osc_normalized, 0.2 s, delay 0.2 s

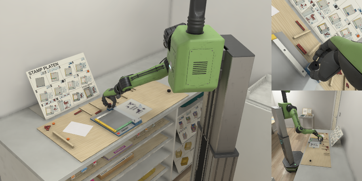R 366 -505 53, -2 -18 -98, 82 -57 9, 29, tips 14 25 124, 24 69 125, 7 69 125, -10 40 66. Base. Camera 425 1130 1067, -12 -87 -49, -99 12 2

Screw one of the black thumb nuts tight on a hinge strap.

[-0.001, -0.004, -0.007, -0.002, 0.000, -0.012, 0.60, 0.000, 0.021, 0.000, 0.000, -0.022, 0.000, 0.000, -0.021, 0.000, 0.000, 0.000, 0.000, 0.000, 0.000, 0.000]
